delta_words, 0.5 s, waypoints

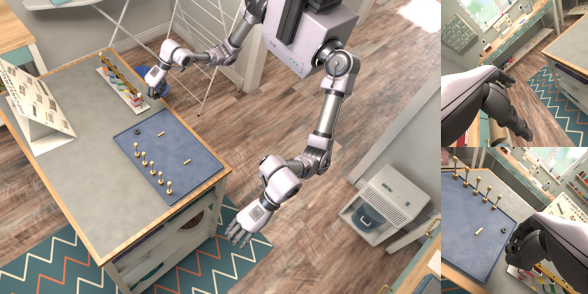R -190 1130 1061, 0 100 0, -71 0 -71, 22, tips 15 27 124, 22 65 125, 5 64 125, -12 43 56, -28 40 51. L 165 1000 394, 0 100 0, 81 0 59, 96, tips 15 12 123, 26 -105 124, 5 -106 125, -16 -106 122, -40 -102 103. Base. Camera 1292, 7 82 57, 100 -9 0

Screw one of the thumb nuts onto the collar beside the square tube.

R left 40 away 18 ccw 33 close 15t502519494i499490497m500490496r500500500l500500500 L right 0 B500500500
